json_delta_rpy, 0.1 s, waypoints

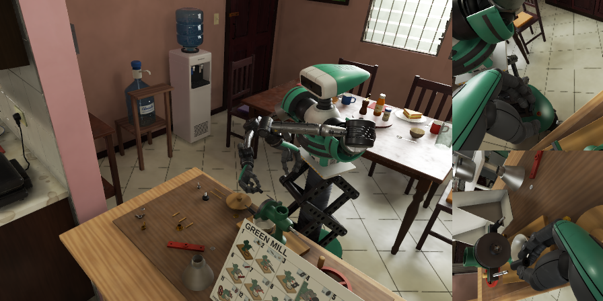R 444 155 141, -29 96 -5, 83 23 -51, 6, tips 15 34 124, 23 56 125, 6 54 125, -11 43 56, -22 42 51. L 356 268 296, -3 29 -96, 98 20 3, 26, tips 15 -26 125, 24 -67 125, 6 -67 125, -10 -40 66, -21 -39 59. Base. Camera 985 1170 1026, -31 -80 -52, -94 34 4

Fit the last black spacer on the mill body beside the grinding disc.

{"right": {"position": {"x": -8.6, "y": 11.2, "z": 0.6}, "rotation": {"roll": 0.0, "pitch": -0.1, "yaw": 0.0}, "grip": 0.00, "thumb": {"thumb_x": -0.3, "thumb_y": 13.0, "thumb_z": -4.0}, "index": {"index_x": -1.0, "index_y": -5.5, "index_z": -1.9}, "middle": {"middle_x": -0.4, "middle_y": -8.8, "middle_z": -4.7}, "ring": {"ring_x": 0.3, "ring_y": -0.3, "ring_z": 0.0}, "little": {"little_x": 0.7, "little_y": -0.9, "little_z": 0.7}}, "left": {"rotation": {"roll": -0.2, "pitch": -0.5, "yaw": -0.4}, "thumb": {"thumb_x": 0.2, "thumb_y": -0.6, "thumb_z": 0.0}, "index": {"index_x": 0.0, "index_y": 0.1, "index_z": 0.0}, "middle": {"middle_x": 0.0, "middle_y": 0.3, "middle_z": 0.0}, "ring": {"ring_x": -0.1, "ring_y": 0.1, "ring_z": 0.0}, "little": {"little_x": 0.3, "little_y": 0.0, "little_z": 0.1}}, "base": {"forward": -0.1, "left": 0.1, "turn_left": 0.0}}
